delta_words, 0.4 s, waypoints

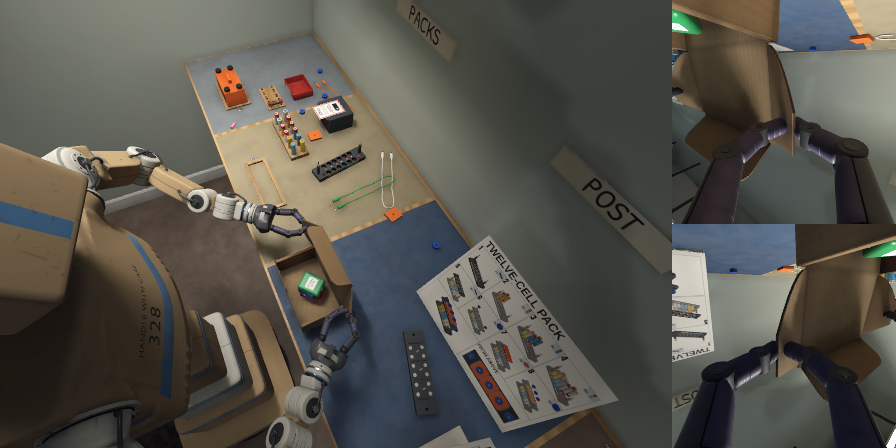R 57 866 235, 43 13 89, -89 -11 45, 0, tips 0 -9 145, 0 7 146. L -68 865 490, 97 14 -19, 18 10 98, 0, tips 0 11 145, 0 -4 145. Base. Camera 1869, 3 86 50, 100 -3 0

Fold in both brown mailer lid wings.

R left 28 down 4 near 3 tipnear 3 cw 13 tipleft 1t500518490i500471482 L left 20 down 3 near 22 tipaway 1 ccw 12 tipleft 3 open 1t500482491i500526484 B500500500
